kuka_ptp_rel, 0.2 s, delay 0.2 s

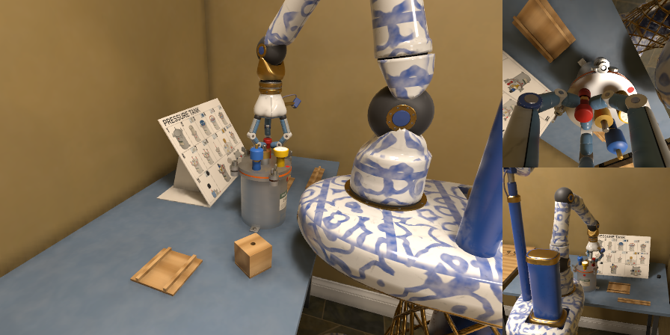R joints 3 8 -22 132 4 41 -139, 352 -131 200, 0 -1 -100, -36 93 -1, 17, tips 0 -18 132, 11 7 132, -15 9 132. Torso joints 582. Base. Camera 147 609 453, 30 -87 -38, -94 -33 0

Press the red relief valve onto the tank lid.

PTP_REL {A1 -0.35, A2 -3.04, A3 0.16, A4 -2.18, A5 -1.73, A6 4.99, A7 1.72}
GRIP(50.7)
SET_thumb({thumb_x 0.0, thumb_y 0.5, thumb_z 1.0})
SET_index({index_x 0.1, index_y 1.0, index_z 0.9})
SET_middle({middle_x -2.3, middle_y 1.6, middle_z 0.1})
